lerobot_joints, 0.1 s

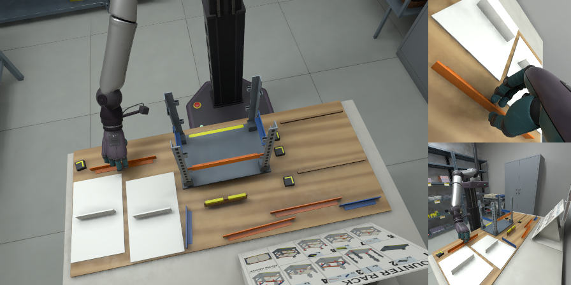R joints 60 102 18 40 52 19 -119, 521 -485 33, 5 -20 -98, 100 0 5, 14, tips 15 32 124, 23 61 126, 6 62 126, -10 40 66, -22 39 59. Torso joints 974. Base. Camera 1030 -212 992, -47 4 -88, 19 98 -5
{"j1.pos": 60.5, "j2.pos": 101.8, "j3.pos": 17.8, "j4.pos": 39.5, "j5.pos": 52.0, "j6.pos": 19.1, "j7.pos": -119.1, "grip.pos": 14, "thumb_x.pos": 15.1, "thumb_y.pos": 32.4, "thumb_z.pos": 124.0, "index_x.pos": 23.2, "index_y.pos": 60.9, "index_z.pos": 125.7, "middle_x.pos": 6.2, "middle_y.pos": 61.7, "middle_z.pos": 125.7, "ring_x.pos": -10.0, "ring_y.pos": 39.9, "ring_z.pos": 65.9, "little_x.pos": -21.7, "little_y.pos": 38.8, "little_z.pos": 59.4, "t1.pos": 973.7, "forward.pos": 0.0, "left.pos": 0.0, "turn_left.pos": 0.0}

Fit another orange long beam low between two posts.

{"j1.pos": 60.5, "j2.pos": 102.7, "j3.pos": 17.9, "j4.pos": 38.6, "j5.pos": 52.0, "j6.pos": 19.2, "j7.pos": -119.4, "grip.pos": 14, "thumb_x.pos": 15.2, "thumb_y.pos": 32.2, "thumb_z.pos": 124.1, "index_x.pos": 23.2, "index_y.pos": 60.9, "index_z.pos": 125.7, "middle_x.pos": 6.1, "middle_y.pos": 61.7, "middle_z.pos": 125.7, "ring_x.pos": -10.0, "ring_y.pos": 39.9, "ring_z.pos": 65.8, "little_x.pos": -21.5, "little_y.pos": 38.8, "little_z.pos": 59.4, "t1.pos": 973.8, "forward.pos": 0.1, "left.pos": -0.1, "turn_left.pos": 0.0}
